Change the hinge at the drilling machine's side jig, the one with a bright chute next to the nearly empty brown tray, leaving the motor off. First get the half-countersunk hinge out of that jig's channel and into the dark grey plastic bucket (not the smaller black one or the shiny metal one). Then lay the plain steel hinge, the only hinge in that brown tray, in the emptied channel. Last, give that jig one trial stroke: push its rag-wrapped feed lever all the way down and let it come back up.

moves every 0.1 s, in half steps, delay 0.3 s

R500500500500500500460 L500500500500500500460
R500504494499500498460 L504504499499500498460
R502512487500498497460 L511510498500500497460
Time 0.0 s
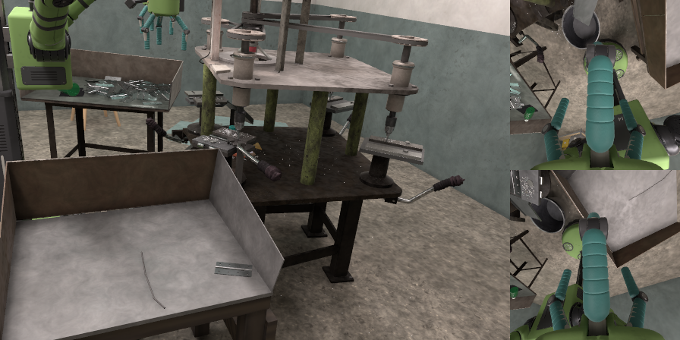C523 R436550566500600500539500408102e380513529 L413551652500600500539500408102e362507698

R508526475501496492460 L526524496501498492500
R513542460501492489463 L540538492500498487500
R522558442501490483500 L559554489499498480460
R530576427500486479500e483588441 L575566486499496474460
R539588417499484477500e482604439 L589578484499496472468
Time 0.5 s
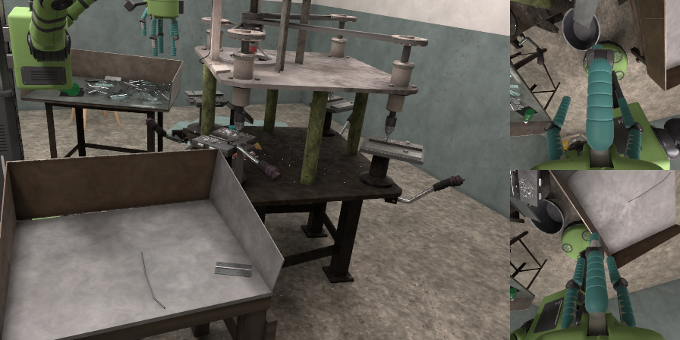C523 R437552564502600500540499409033e380515527 L415553652502600500540499408087e363508698

R547594413498482476500e483608446 L595584482498496470500
R555596414496480477500e485596458 L599586481497496469500
R563598414493480477500 L599586481497496469500
R569598415490480479500 L594580483495496470500
R573598414489480481500 L582572485496496474500
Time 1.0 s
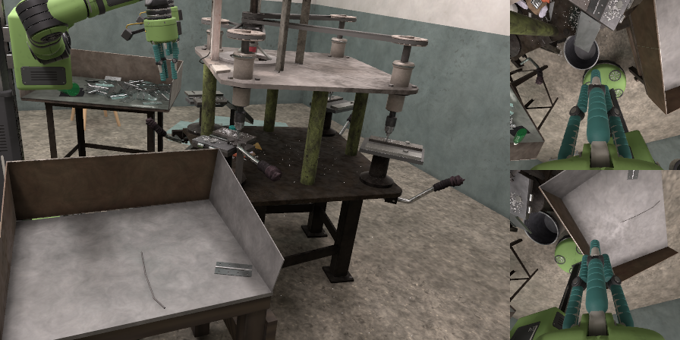C523 R443566549516599501548493413023e377531516 L430566649518598499541492409024e367513697

R578596412487480482500 L566558488496496477500
R582596411487480485500 L549544490499498483500
R585594412485480486500 L533528493498498489500
R588596415484480487500
R588594415481480490500
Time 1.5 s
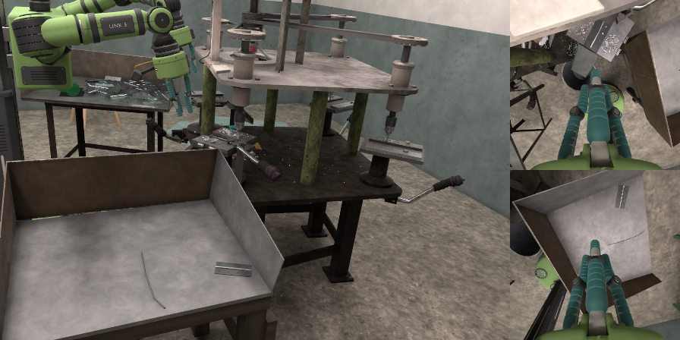C523 R457585533529596499558482421023e374541512 L446580646535594498541482411024e373521694

R589596416479478491500
R587596420478478495500
R584596423475478498500
R576590432474480501500
R566580441476482502500
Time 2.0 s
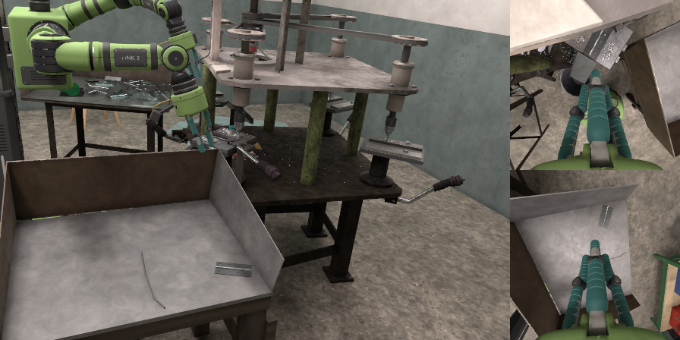C523 R474603517536593494567470432023e382551514 L449583645539592497541480411024e375523693

R552564456480484504500
R538548468483488504500
R524532479487492503500
hold
hold
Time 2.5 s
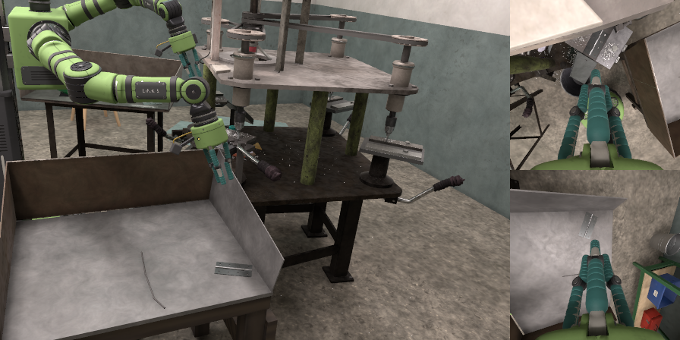C523 R487619506536592486576462447023e396568523 L449583645539592497541480411024e375523693

hold
hold
hold
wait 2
R499506498e501506502 L500506500e497502497
R499518498e501518502 L500518500e497514497
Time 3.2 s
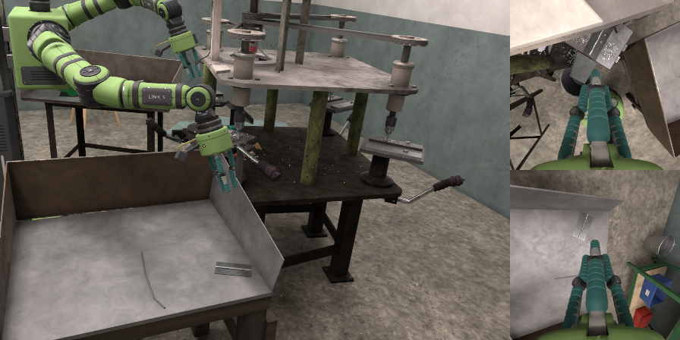C523 R489622504536592482577460451023e400571527 L449583645539592497541480411024e375523693

R499536498e501534502 L500534500e499530498
R500552500e501546502 L500552500e500544500
R500560500e501552502 L500560500e501554502
R500560500e501554502 L500562500e501556502
R500558500e501554502 L500558500e500554500
R500552500e501552502 L500552500e500552500
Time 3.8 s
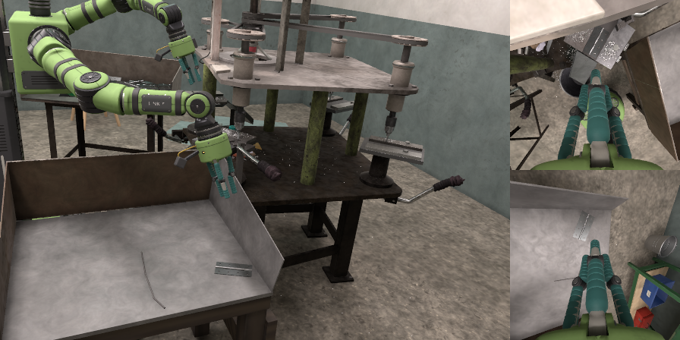C523 R489627504535592482577461451023e400575527 L449588645538592497541480411024e375527692

R500550500e501550502 L500550500e500550500
R500546500e500546500 L500546500e500548500
R500546500e500546500 L500546500e500548500
R500546500e500546500 L500546500e499548498
R500550500e500550500 L500550500e499550498
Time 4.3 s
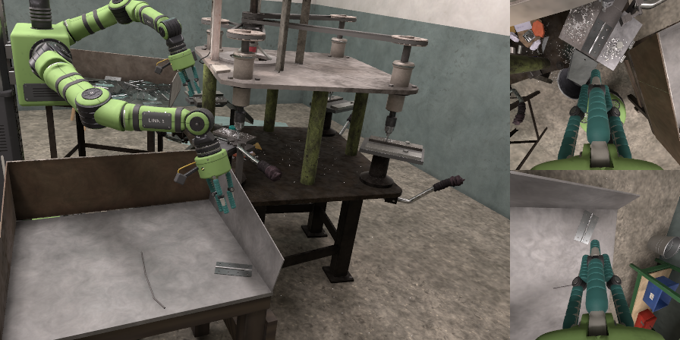C523 R489638504535592482577461450023e400585528 L449599645539592497541480411024e375537693

R500552500e501552502 L500552500e499552498
R500554500e501554502 L500554500e500554500
R500552500e501552502 L500552500e500552500
R500550500e501550502 L500550500e500552500
R500548500e500550500 L500550500e498550501
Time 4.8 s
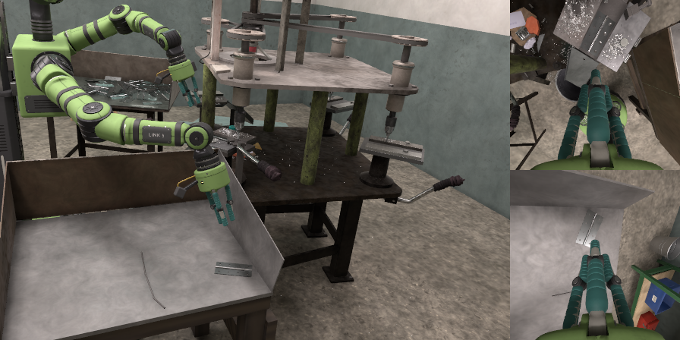C523 R489647504536592482577460451023e400595528 L449609645539592497541480411024e375546693

R500548500e500550500 L500548500e498550501
R500542500e502546499 L500542500e497548500
R500530500e502536499 L500528500e496536498
R500514500
hold
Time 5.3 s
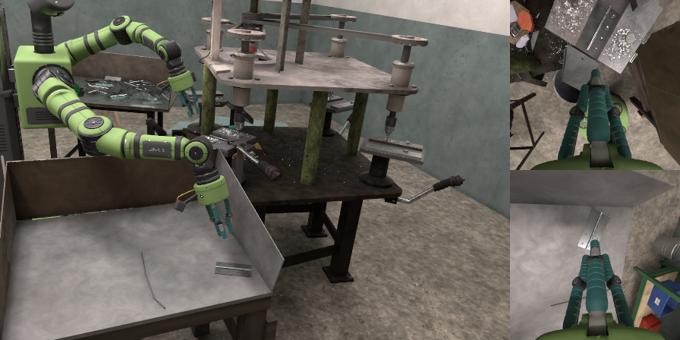C523 R489657504536592482577460451023e401605528 L449618645539592497541480411024e375556693

hold
hold
R500504500 L503502500
R500512497 L514508501500502497500
R502524493 L530516501
R505540490 L552528500500502494500
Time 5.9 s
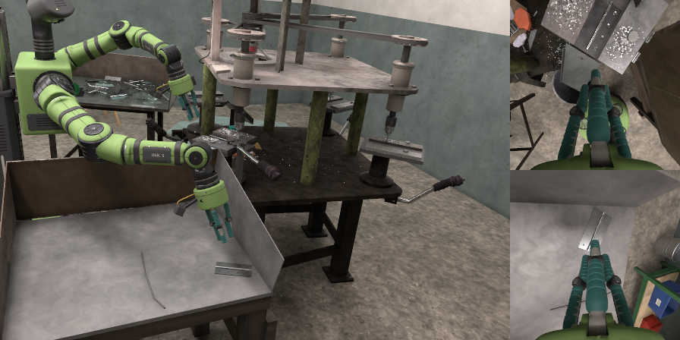C523 R489659504536592482577460451023e400609527 L449621645539592497541480411024e374561692

R507554486499500498500 L571538500501500492500
R508562485 L584544499502502490500
R507564486 L587546500502502490500
R505556490499500498500 L579548501501502492500
R503548495 L568548500501502492500
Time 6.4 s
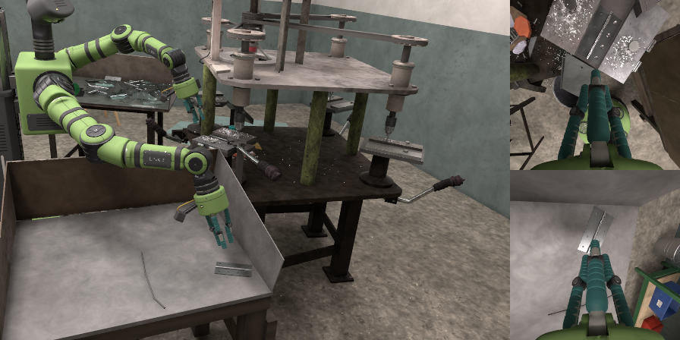C523 R490664503536592482577460451023e401611529 L455624645541591497540479411024e377565689

R502536496 L547546499
R500528500 L528540499
R500520500 L513530500
R500514500 L506520500
R500508500 L502512499
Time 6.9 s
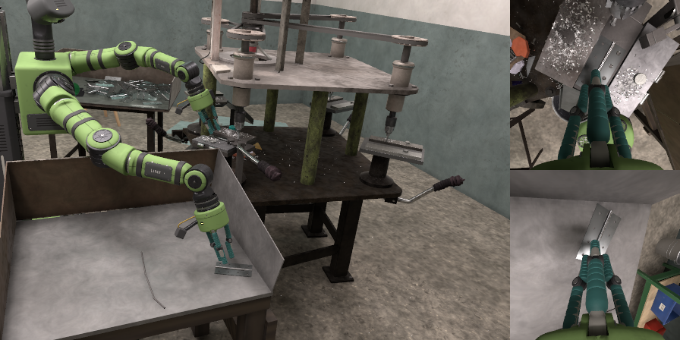C523 R491674501536591482577459451023e404615532 L469633645545589497538478410024e382578679

hold
hold
R500506500 L500510500
R497508503501500502500 L498510501500498503500
R490510506502500506500 L495510504500498506500
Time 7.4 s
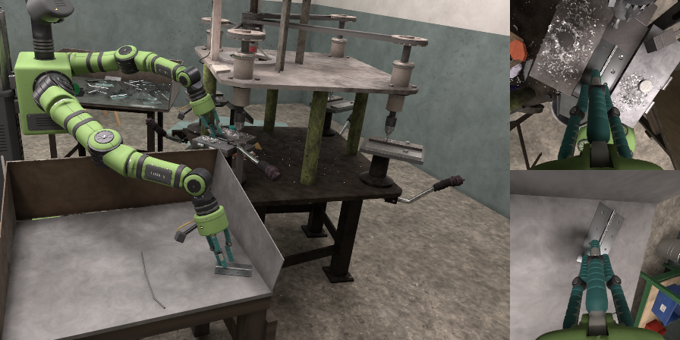C523 R491677501537591482577459451023e404616533 L471636645546589497538477410024e383581678

R481512508505500512500 L490512506499498508500
R470512515507500518500 L487512509501498510500
R462510520510500521500 L483512511501498510500
R456510522512500524500 L481512511502498511500
R454508523514500525500 L481512511500498513500
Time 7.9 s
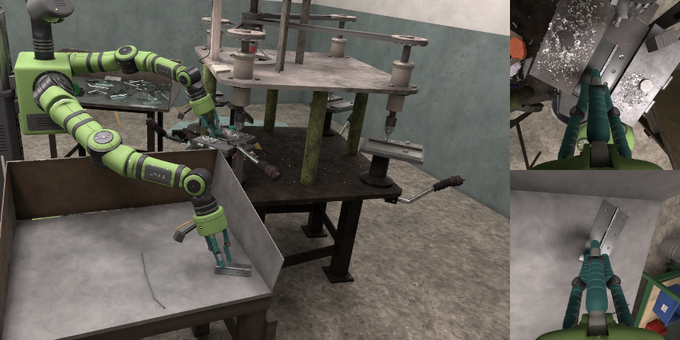C523 R489677501534592483578462450021e404616533 L470636645545589497539477411023e383581678

R453508525512502526500 L481510511500498513500
R453510525512500526500 L482510510500498513500
R453512525512500526500 L485510510
R451514523512500526500 L488510508502500509500
R451514523514500525500 L491510505501500507500
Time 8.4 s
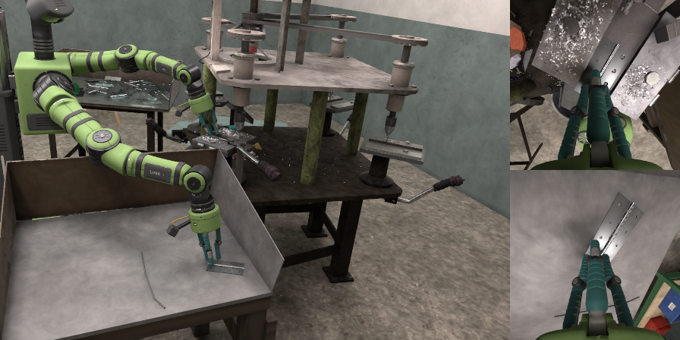C523 R481678506520597490582477448023e404615532 L467636647539592498541480411024e383581679

R454516523512500524500
R462516520511500519500
R470518515509500516500
hold
R488516508
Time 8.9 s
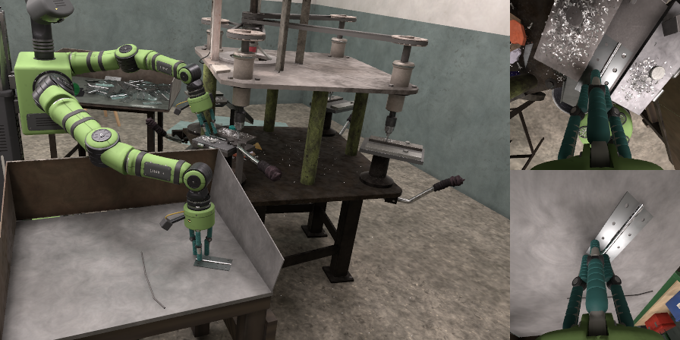C523 R473678510506600497584493447023e403614532 L465636649536593498542482411023e382580680

R494516505
hold
hold
R498516504503500503500
hold
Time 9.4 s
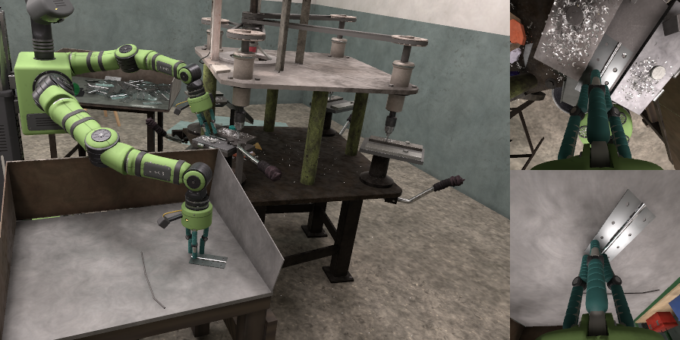C523 R470678511501600499585498447022e403614532 L465637649536593498542482411023e382580680

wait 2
R498508504 L498510501498500504500
R498502504 L497512503494500508500
R500492503501502502500 L491514505489500512500
R504482499497504500500 L488514508486500515500
R515482493493510495500 L485516510483500514500
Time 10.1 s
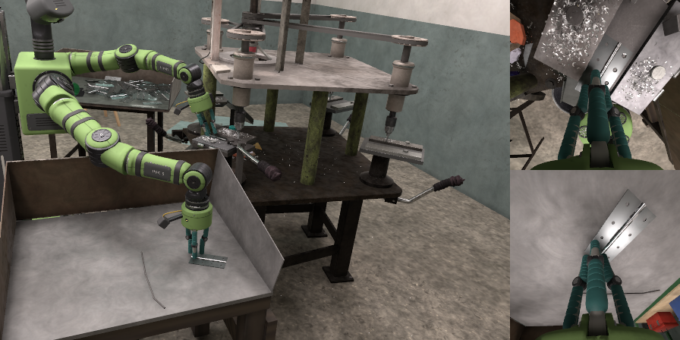C523 R470678511501600499585499447022e403615532 L465637649536593498542482411023e382580680

R525484489488514492500 L485518510485500513500
R526498488487514490500 L486518512486500512500
R522512489489512491500 L488516508489500509500
R515520493493508495500
R509522495 L496512501497500503476
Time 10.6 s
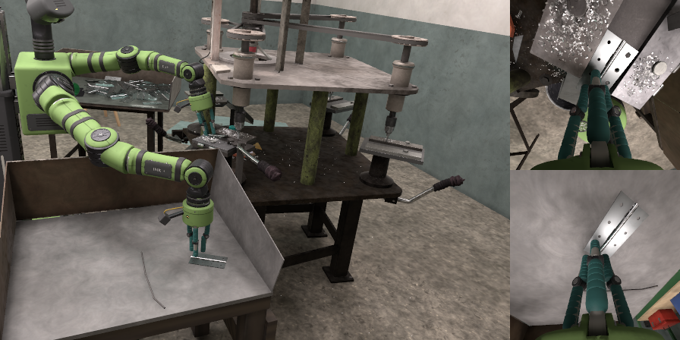C523 R471676510502600497582496444023e403614531 L464637650529595490544477413024e383582683

R504518499
R502514499 L500510500501500502500
L500508500
hold
R500510503501500502500
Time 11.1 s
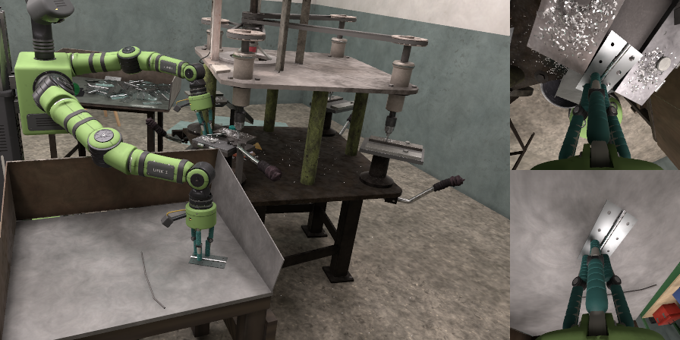C523 R474678509505600492579491439023e405615533 L462638651526595485545474414013e383583686

R497510508503500503500
R493510514505500503500 L500502500
R490510519508500506500 L498496501
R487510522511500507500 L496484501503500500500
R488512523511500507500 L493470501506500500500
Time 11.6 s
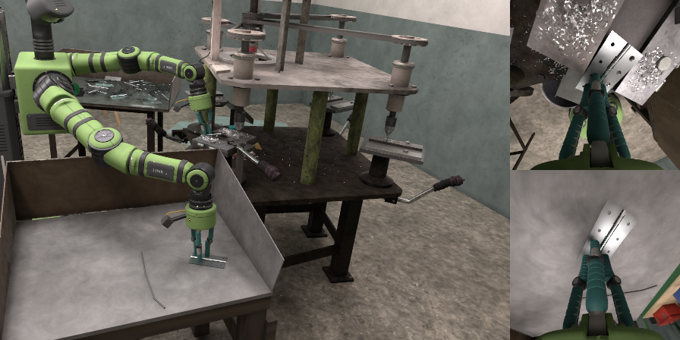C523 R474679509505600492579491439022e405615534 L462638651526595485544475414012e383583686

R488510520511500507500 L480456501
R490510516 L469450500507500499500
R492510512 L459452501
R495510510503498503500 L453458501504500499500
L459468501
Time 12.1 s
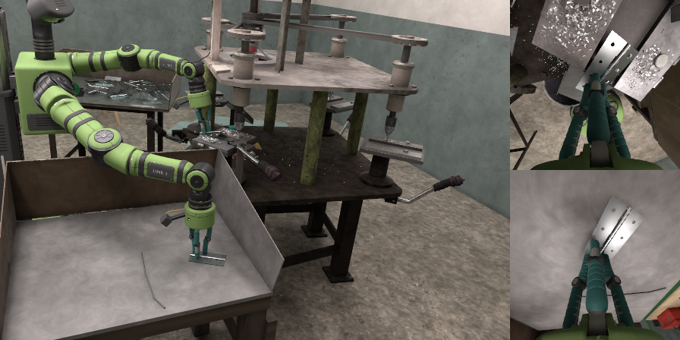C523 R472679512501600498579497439022e404615533 L461635651525596487544477414012e382580686

R498510504 L466476500
R500510503501500502500
L489494499
hold
hold
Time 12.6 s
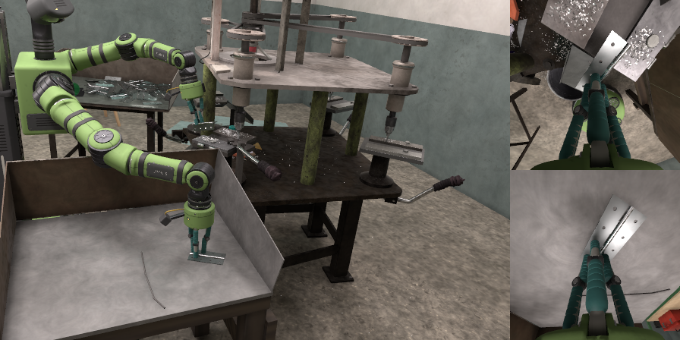C523 R471679513500600500579500439022e404615533 L453627652527596490544478413012e379571694

hold
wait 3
L504502499
hold
hold
hold
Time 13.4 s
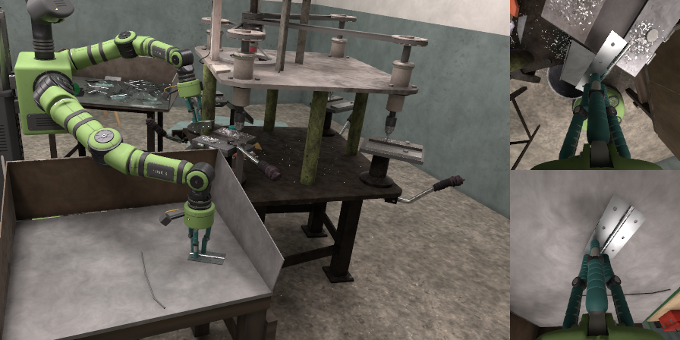C523 R471679513500600500579500439022e405615534 L451626652526596490544479413012e378570696

hold
R501504502
R502502499500498500500
R505502496
R505504493500498500500 L502500499
R505506493
R503508495
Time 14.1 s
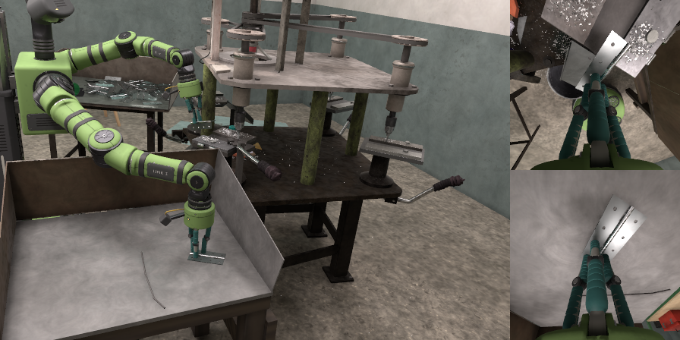C523 R471679513500600500579500439022e405615534 L452627652526596490544479413012e378570695

hold
hold
hold
R500508500500500500490
R500508500500500500490
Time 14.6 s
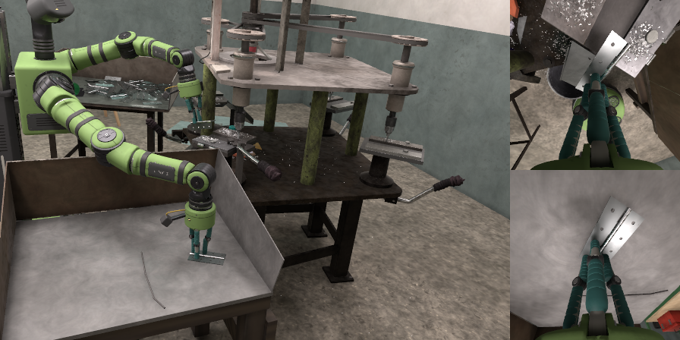C523 R472679513500600500580500440023e406615535 L452626652526596490544479413012e378570695

R500508500500500500490
R500508500500500500493
R500508500500500500493
R500508500501500502493
hold
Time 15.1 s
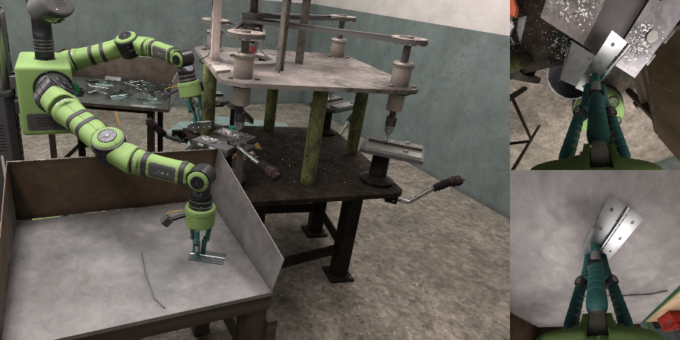C523 R472679513500600500580500440014e406615535 L452627652526596490544479413012e378570695

hold
hold
hold
hold
hold
hold
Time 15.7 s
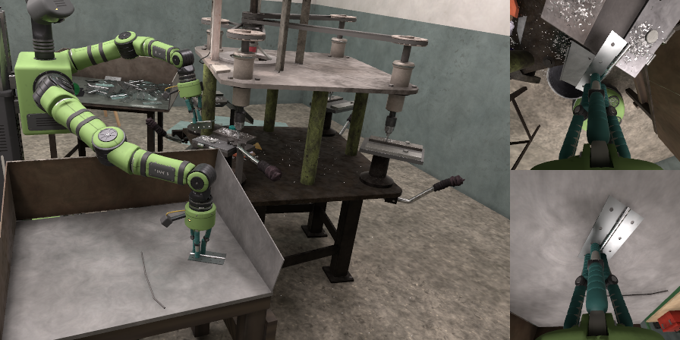C523 R472679512500600500580500439012e407615536 L452627652526596490544479413012e378570695

hold
R500506500
R500502500
R500494500
R500482500
R498466501
R495444504
R490428506
R484416509
R478406511
R476406512
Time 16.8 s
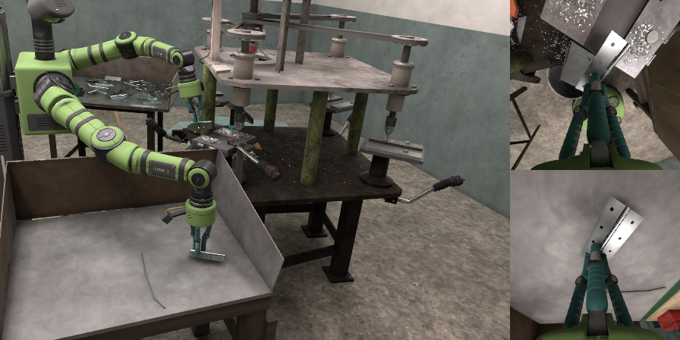C523 R472675513499600500580501440012e406613534 L452627652526596490545479413012e378570695

R476412512
R481432511
R487450509
R491470505500500500500
hold
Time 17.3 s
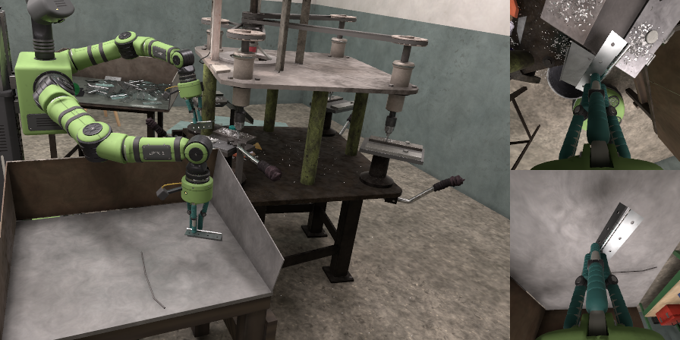C523 R468659515500600500580500439012e400608527 L452627652526596490545479413012e378570695

hold
hold
hold
R502494509 L491498505500502500500
R501486520503502500500 L481498508500506500500
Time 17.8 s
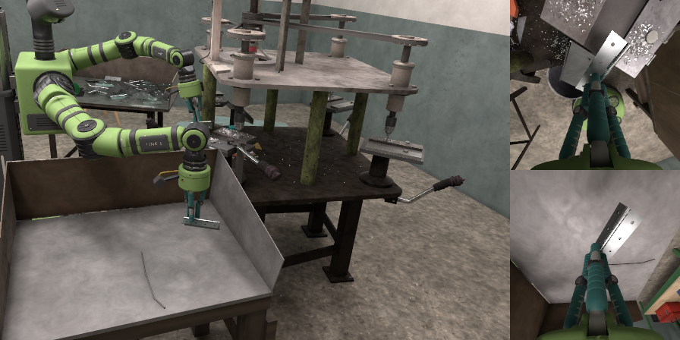C523 R466652516500600500580501440012e398606525 L452627651526596490544479413012e378570695

R501474541507504499500e499490498 L463502516501512502500e483482538
R499464561511506498500 L447508524500518503500e476482558
R499450582513508497500 L428522530500526506500e470488573
R499440603516510497500 L415536536500532506500e466496584
R496432619519512497500 L406554538501538507500e465506585
R494428629520512496500 L404572535501542507500
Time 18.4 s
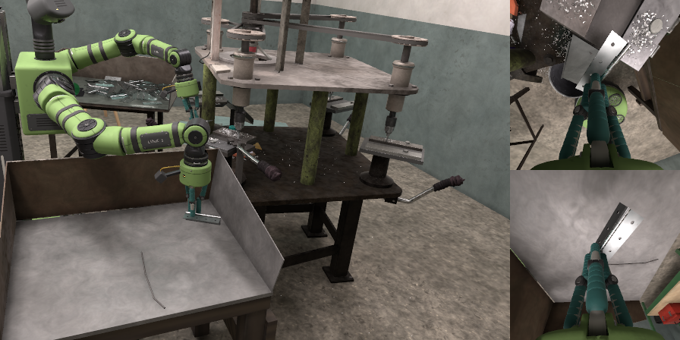C523 R467649520500600503579502438012e398605525 L448627653525596489540479411012e376568700

R491426631517512496500 L405586531502544506500
R490426633517514496500e517494514 L411598529501544504500
R487426635515514495500e517484514 L416604527501544502500
R484428635515514495500e520484517 L420608526501544502500
R478428634513514494500e521482519 L426608527503544500500
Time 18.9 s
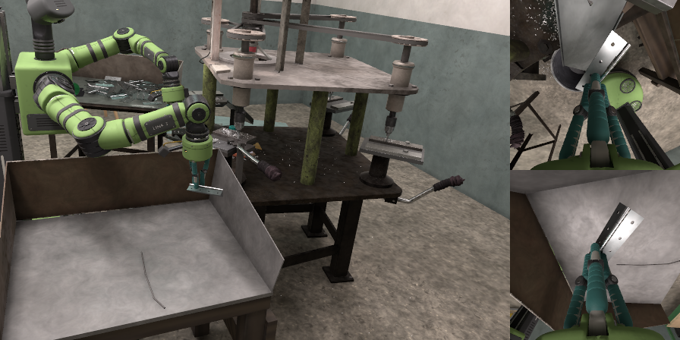C523 R466637542503599514574507433012e399604525 L431637660518597484518481404012e370570716

R477430633512514495500e525480523 L433606526503542500500
R474432633510514494500e530478529 L443596525503538500500
R472432634508514494500e537470537 L453582522502532499500
R471432633508514494500e538468541 L466562516502524499500
R468430632506516492500e539458546 L476546512502518499500e497518508
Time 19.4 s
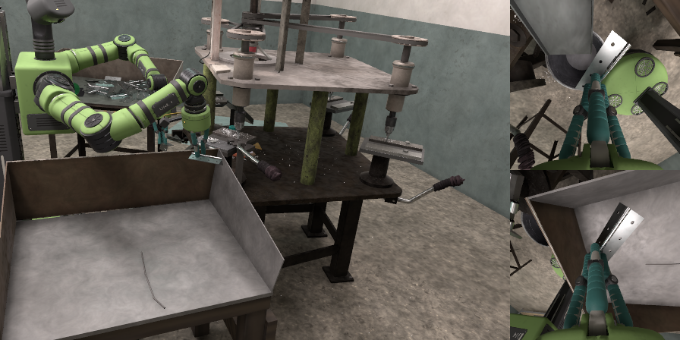C523 R464623568509597522568510427012e404602529 L416658665513597481490483402012e366579726

R467430631505516493500e537450550 Le500512503
R466430629503516492500e538444557 L494514505
R464430631502516490500e537436565
R463430629499516490500e533426569
R463430629498518489500e529414580
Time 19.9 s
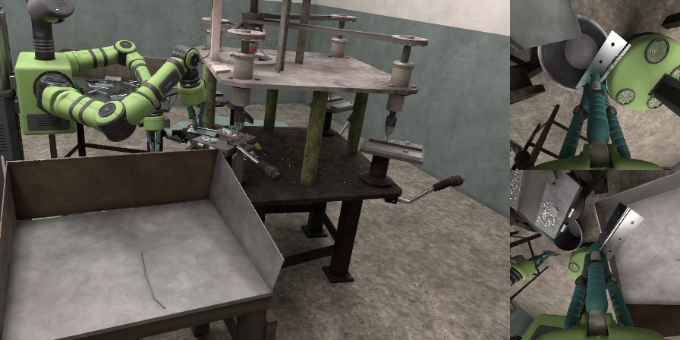C523 R458610593515596524561510421012e411595537 L410670669510598481474484405012e365584729

R463428626498518489500e522408584
R465428622497518487500e516406592
R468428617497518487500e505404595
R471436604497516487500e497410589
R476444589497514490500e494426582
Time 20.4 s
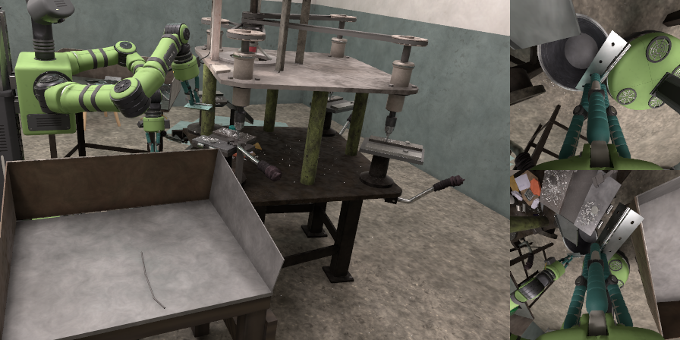C523 R452597618524595522552506415012e418581551 L409671669510598481473484405012e365585730

R481456567498510491500e491442563
R486468546498508494500e491458547
R492480528e492474528
hold
hold
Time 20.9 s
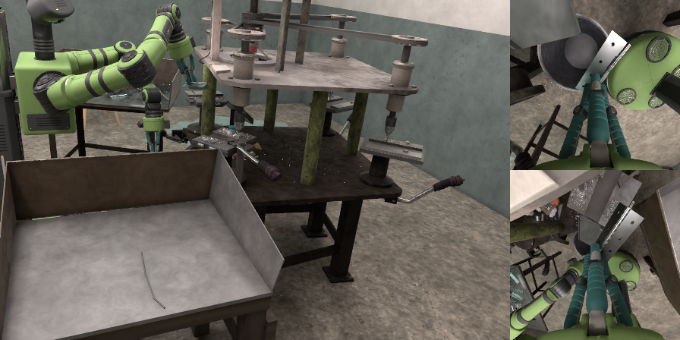C523 R447585638533593516543501410012e418565568 L409671669510598481473484405012e365585730

hold
hold
hold
hold
L498498501
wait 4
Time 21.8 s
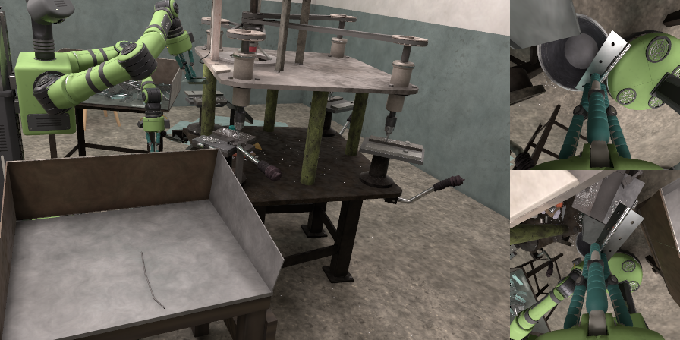C523 R446583641534593515541500409012e417561571 L409671669510598481473484405012e365585730

R500502500 L500502500
R500512500e499510498 L500510500e498512501
R500526500e499524498 L500526500e498526501
R500542500e499542498 L500542500e500542500
R500556500e502554499 L500556500e500554500
R500566500e503562497 L500566500e502562499
R500566500e503562497 L500566500e500562500
